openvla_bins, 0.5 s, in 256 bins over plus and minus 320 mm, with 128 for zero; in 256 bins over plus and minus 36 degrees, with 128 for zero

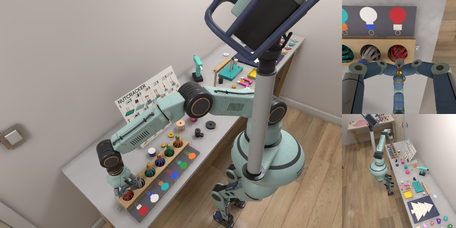R -198 315 923, 6 72 70, -93 29 -21, 8, tips 0 -11 132, 11 6 131, -10 5 132. Base. Camera 970, -6 -71 -70

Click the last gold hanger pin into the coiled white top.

128 132 131 128 128 128 0 128 128 128 128 128 128 128 128 128 128 128 128
